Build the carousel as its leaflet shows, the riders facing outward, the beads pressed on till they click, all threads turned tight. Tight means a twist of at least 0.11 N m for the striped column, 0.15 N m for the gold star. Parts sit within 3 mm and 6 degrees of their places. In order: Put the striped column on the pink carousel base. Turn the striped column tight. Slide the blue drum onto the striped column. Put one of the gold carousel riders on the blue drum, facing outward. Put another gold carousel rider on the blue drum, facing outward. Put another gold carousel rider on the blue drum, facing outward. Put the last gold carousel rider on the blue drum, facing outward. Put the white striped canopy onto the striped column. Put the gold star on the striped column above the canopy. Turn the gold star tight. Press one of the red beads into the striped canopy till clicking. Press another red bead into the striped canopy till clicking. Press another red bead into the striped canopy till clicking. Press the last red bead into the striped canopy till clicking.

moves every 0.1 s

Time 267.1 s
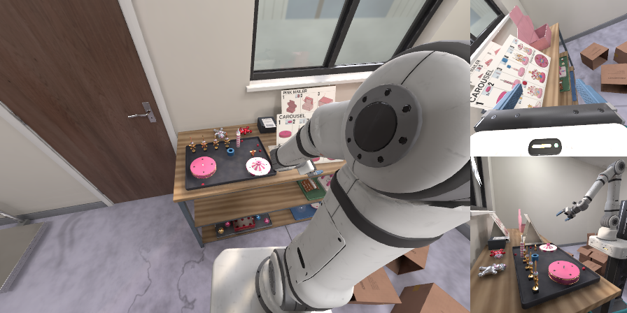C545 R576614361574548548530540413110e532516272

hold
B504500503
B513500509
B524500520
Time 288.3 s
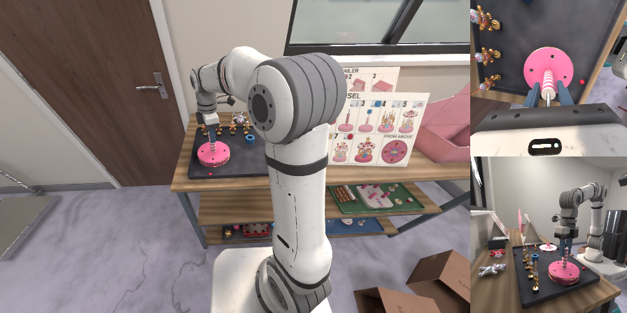C545 R472603379500600501545501411034e514523298

R500500500500436500500
R500500500500435500500
R500500500500435500500
R501500500500435500500
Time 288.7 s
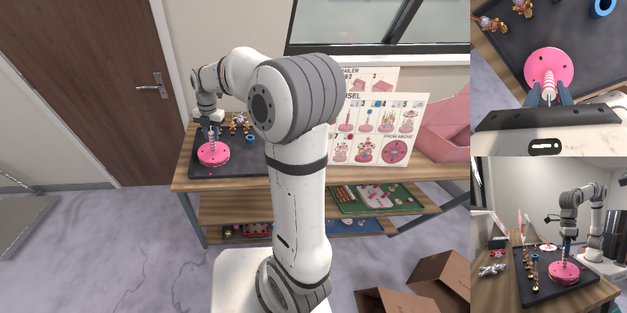C545 R472603379500600501598501480034e514523298

R500499500500449500500
R500500500500473500500
hold
hold
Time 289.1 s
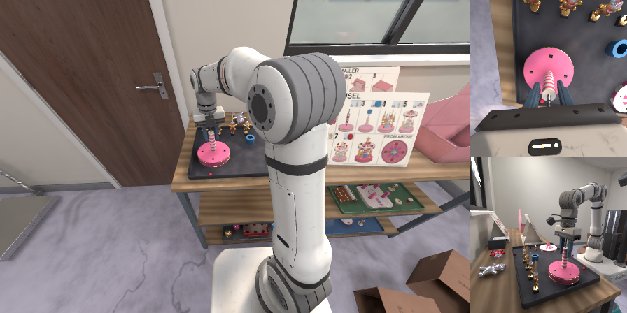C545 R472603379500600501597500526034e514523298

hold
R500500500500500500479
hold
hold
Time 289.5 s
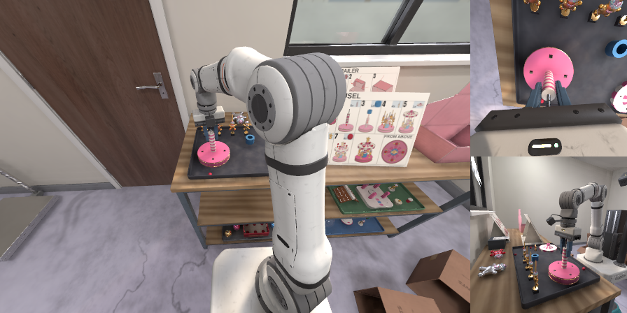C545 R472603379500600501597500526023e514523298

hold
hold
hold
R500499500500513500500
R500500500500537500500
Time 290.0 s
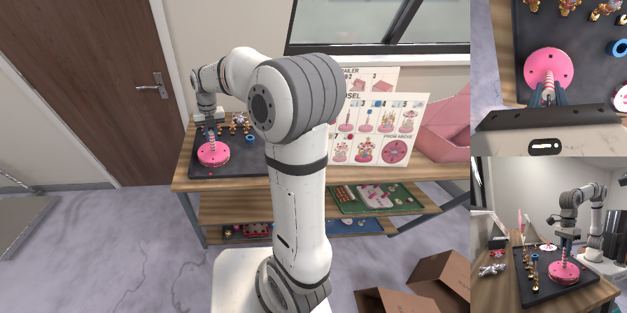C545 R472603379500600501598500521022e514523298

R500500500500557500500
R500500500500564500500
R500500500500565500500
R500500500501565500500
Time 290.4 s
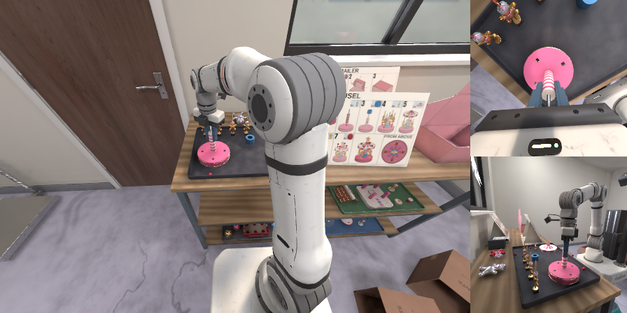C545 R472603379500600501581501442022e514523298

R500500500501564500500
R500500500501564500500
R500500500501565500500
R500500500501565500500
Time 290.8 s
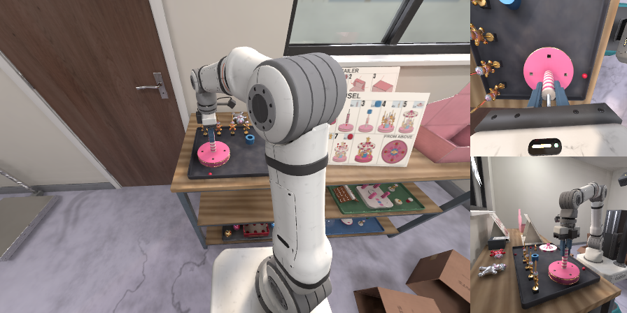C545 R472603379500600501505501400022e514523298

R500500500501565500500
R500500500501565500500
R500500500501565500500
R500500500501564500500
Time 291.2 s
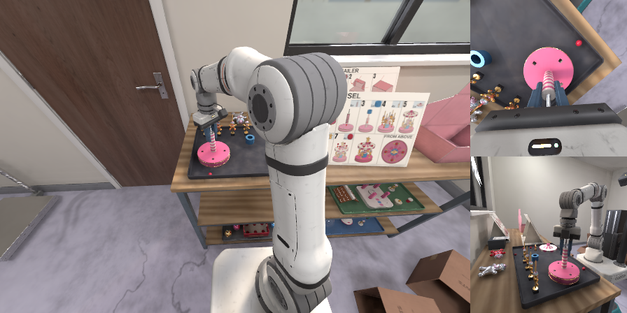C545 R472603379500600501425501434022e514523298

R500500500501564500500
R500500500501565500500
R500500500501565500500
R500500500500565500500
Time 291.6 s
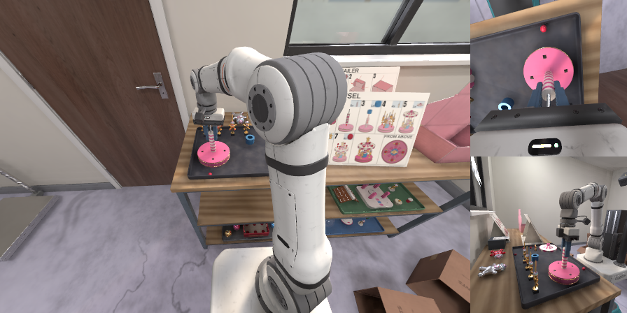C545 R472603379500600501402499518022e514523298

R500500500500564500500
R500500500501564500500
R500500500501565500500
R500500500500565500500
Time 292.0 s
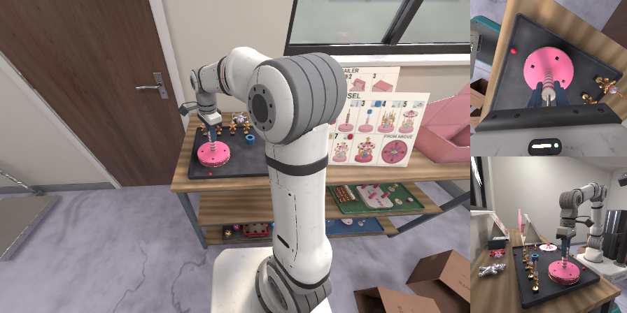C545 R472603379500600501453499588022e514523298

R500500500500565500500
R500500500500565500500
R500500500500565500500
R500500500500564500500
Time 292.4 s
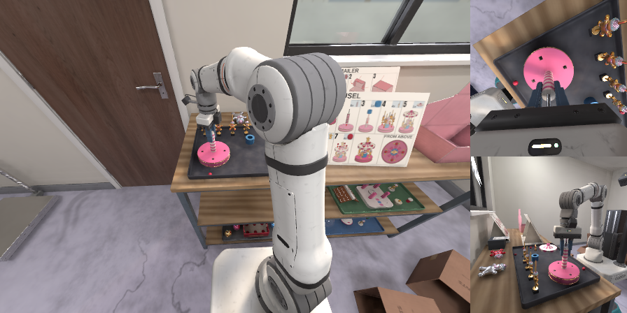C545 R472603379500600501540499592022e514523298

R500500500500551500500
R500500500500528500500
hold
hold
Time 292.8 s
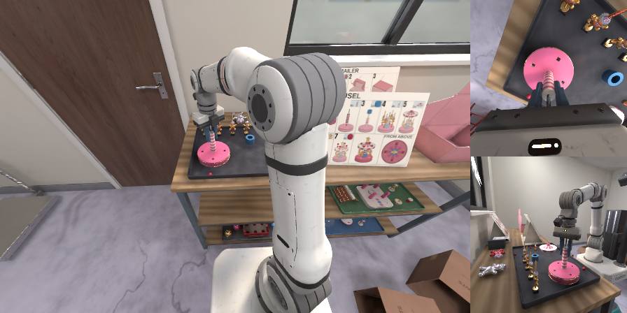C545 R472603379500600501577499564022e514523298

hold
R500500500500500500512
hold
hold
hold
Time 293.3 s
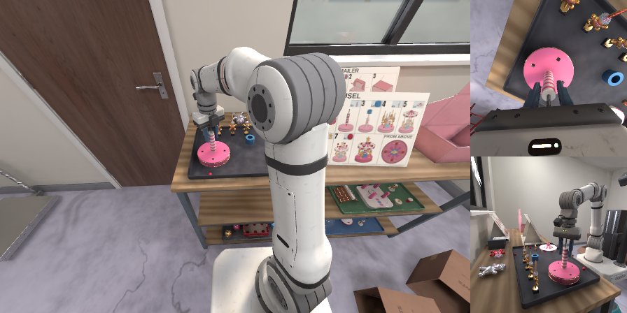C545 R472603379500600501577499564034e514523298

hold
hold
R500500500500486500500
R500500500500462500500
R500500500500443500500
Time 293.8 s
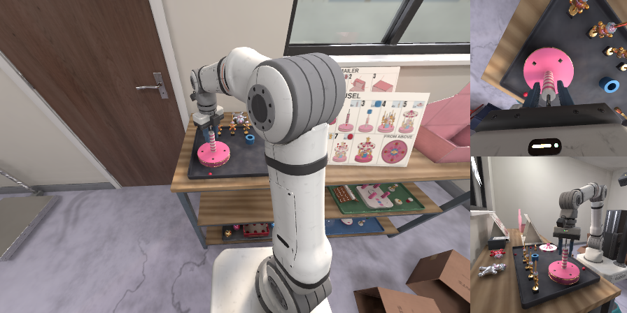C545 R472603379500600501561499579034e514523298

R500499500500437500500
R500499500500436500500
R500499500500435500500
R500500500500435500500
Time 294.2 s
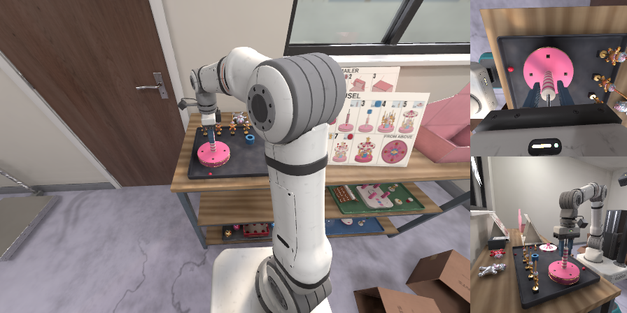C545 R472603380500600501477499597034e514523298

R501500500500435500500
R501500499500436500500
R500500499500436499500
R500500500500435499500
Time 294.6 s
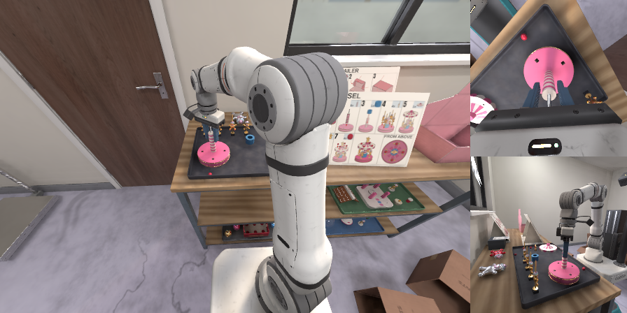C545 R472603379500600502410499543034e514523298

R500500500500435500500
R500500500500435500500
R500500500500436500500
R500500500500436499500
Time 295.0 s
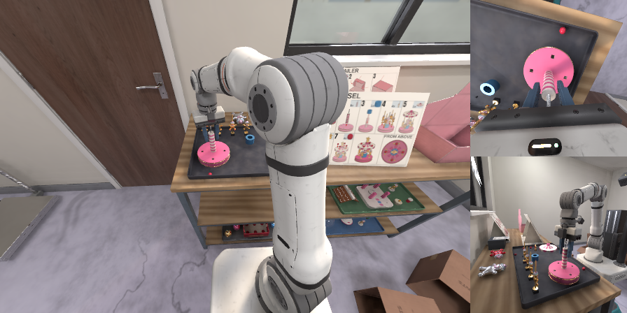C545 R472603379499600502411500455034e514523298

R500500500500435499500
R500499499500435499500
R500499500499435500500
R500500500499436500500
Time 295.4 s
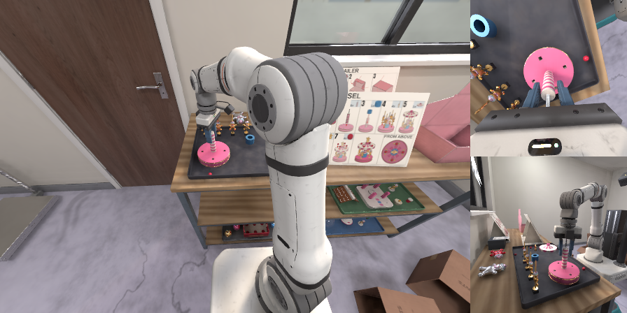C545 R472603379500600502479501402034e514523298

R500500500500436500500
R500500500500435500500
R500499500500435500500
R500500500500435500500
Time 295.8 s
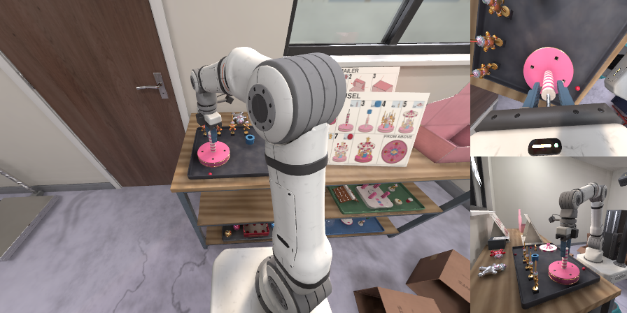C545 R472603379500600501564501423034e514523298

R500500500500436500500
R500500500500436500500
R500500500500435500500
R500500500500448500500
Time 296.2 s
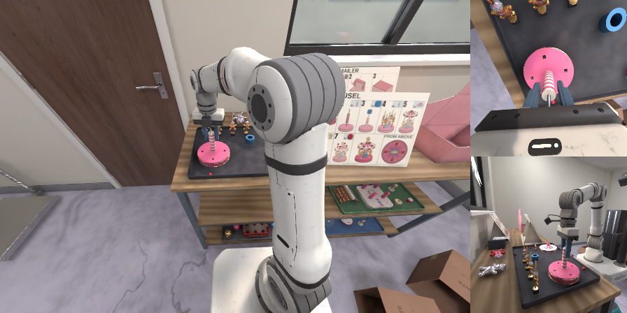C545 R472603379500600501600500502034e514523298

R500499500500473500500
R500500500500492500500
hold
hold
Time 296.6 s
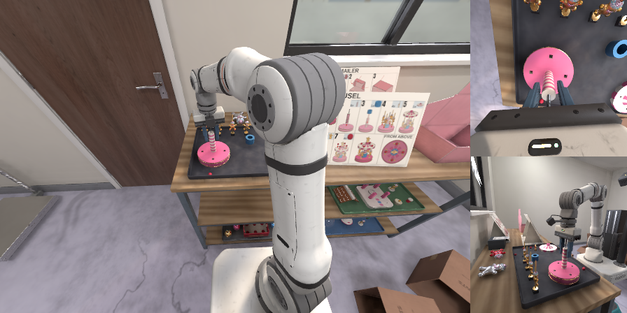C545 R472603379500600501596500526034e514523298

R500500500500501500479
hold
hold
hold
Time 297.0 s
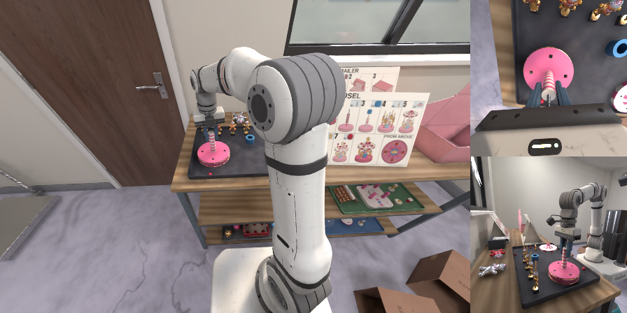C545 R472603379500600501597500525023e514523298

hold
hold
R500500500500504500500
R500500500500525500500
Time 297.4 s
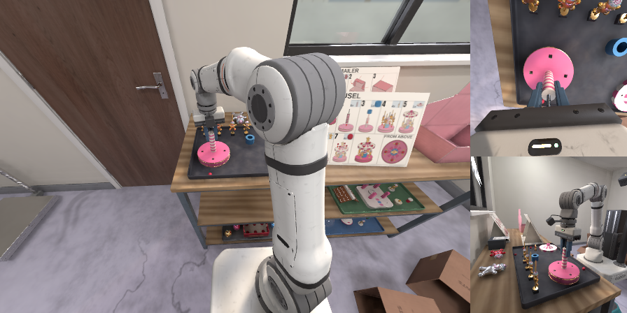C545 R472603379500600501598500521023e514523298

R500500500500548500500
R500500500501561500500
R500500500501564500500
R500500500501565500500
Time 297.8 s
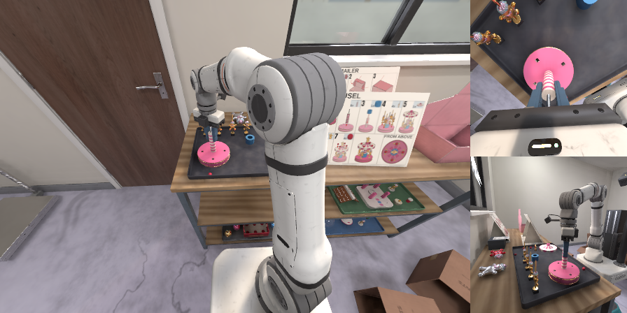C545 R472603379500600501581501442023e514523298

R500500500501565500500
R500500500501564500500
R500500500501564500500
R500500500501565500500
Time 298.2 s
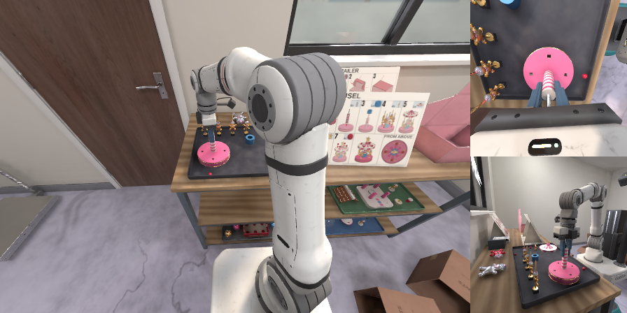C545 R472603379500600501505501400023e514523298

R500500500501565500500
R500500500501565500500
R500500500501565500500
R500500500501565500500
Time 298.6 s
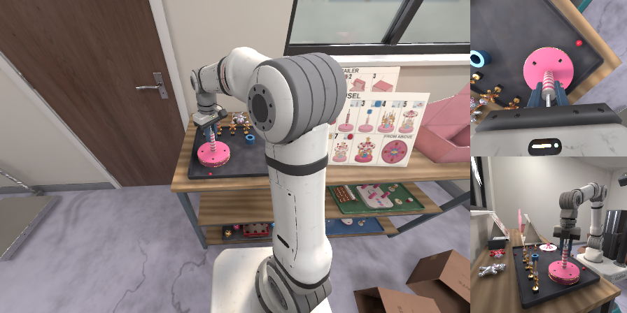C545 R472603379500600501425501434023e514523298

R500500500501564500500
R500500500501564500500
R500500500501565500500
R500500500501565500500
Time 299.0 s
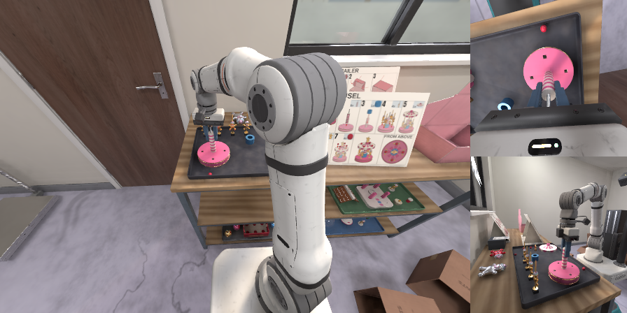C545 R472603379500600501402499518023e514523298

R500500500501565500500
R500500500501565500500
R500500500500565500500
R500500500500564500500
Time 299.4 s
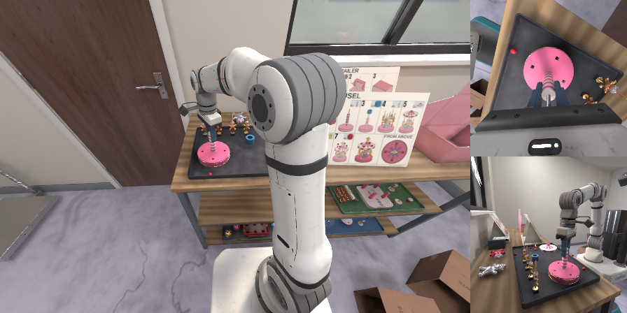C545 R472603379500600501453499588023e514523298

R500500500501564500500
R500500500500565500500
R500500500500565500500
R500500500500565500500
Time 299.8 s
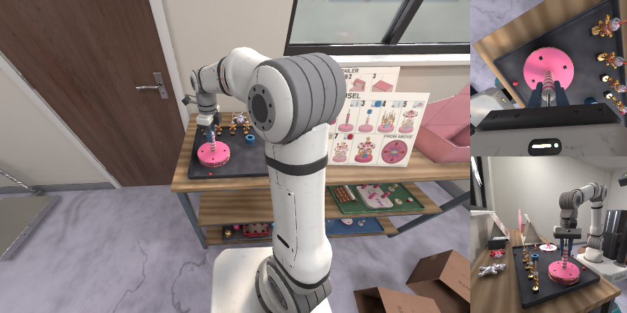C545 R472603379500600501540499592023e514523298

R500500500500560500500
R500500500500540500500
hold
R500500500500503500500
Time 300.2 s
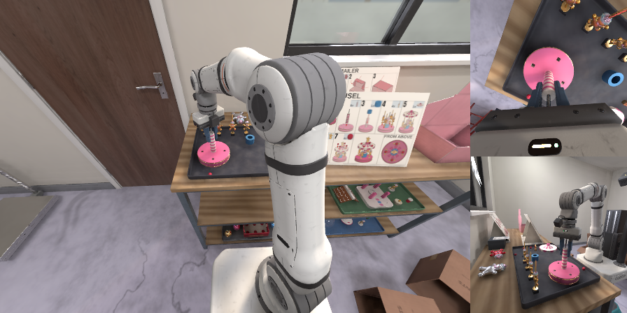C545 R472603379500600501577499564023e514523298

hold
hold
R500500500500500500511
hold
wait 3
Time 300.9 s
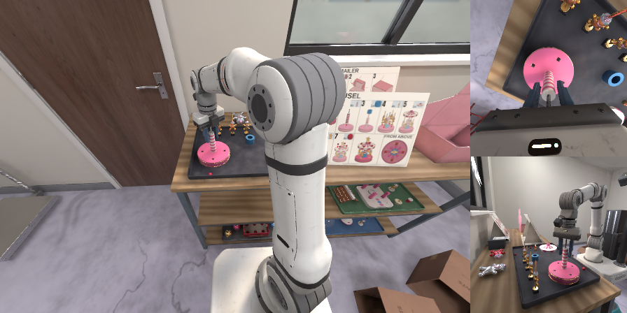C545 R472603379500600501577499564034e514523298

hold
R500500500500487500500
R500500500500463500500
R500500500500443500500
